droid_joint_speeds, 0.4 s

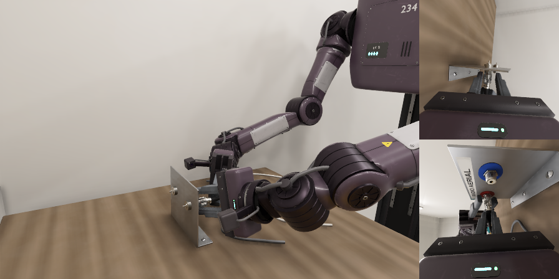R joints 26 -7 9 48 -60 -7 66, 641 40 876, 52 85 -12, 1 -14 -99, 9. L joints 57 29 -82 53 -14 34 135, 679 51 879, 40 -85 -33, 3 -35 94, 28. Torso joints 760. Camera 861 511 1133, -38 -89 -25, -92 39 2

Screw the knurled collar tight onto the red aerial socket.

[0.00, 0.00, 0.00, 0.00, 0.00, 0.00, 0.00, 1.00, -0.24, -0.29, 0.29, -0.57, 0.23, 0.66, 0.04, 0.81, 0.000]
